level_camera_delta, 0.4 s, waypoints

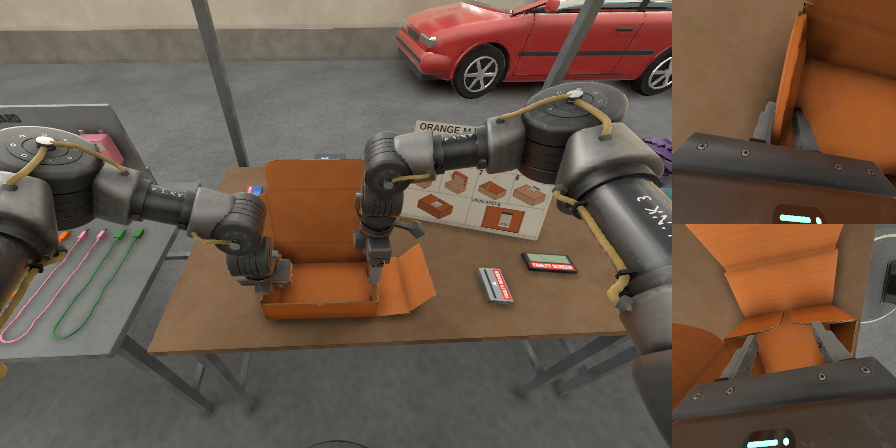R 84 529 402, 0 100 1, 9 1 -100, 76. L -156 584 387, -1 94 34, 100 0 2, 24. Base. Camera 619, 0 70 72, 100 0 0

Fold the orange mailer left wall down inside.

R501511501498500500501 L493507501499500500485 B500500500
